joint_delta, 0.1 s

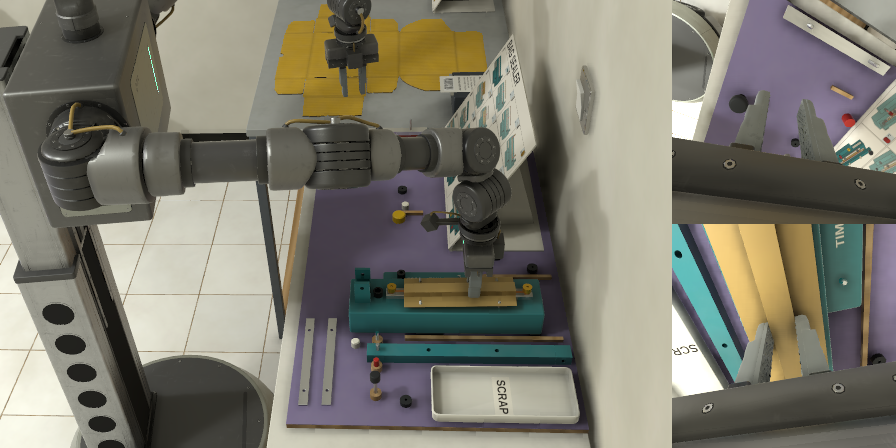R joints 91 4 -127 36 -67 30 -45, 682 -219 900, -1 0 -100, 12 99 0, 23. L joints -60 143 40 107 -54 14 70, 511 340 985, 0 0 -100, 99 11 0, 28. Torso joints 770. Base. Camera 428 -1270 1973, 1 76 -65, 100 -6 -6

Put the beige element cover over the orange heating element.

R497499500498502499501496 L500500500500500500500500 B500500500
